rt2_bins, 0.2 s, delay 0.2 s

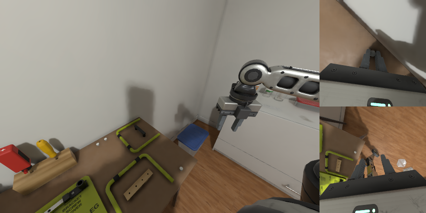R 279 -400 266, 0 0 -100, -52 -85 0, 46. L 511 546 17, 16 20 -97, 77 -64 0, 16. Base. Head -26 34. Camera 120 -38 559, 75 -36 -55, -43 -90 0

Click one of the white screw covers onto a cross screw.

0 128 128 128 128 128 128 148 109 130 144 127 128 153 255 128 128 128 128 128
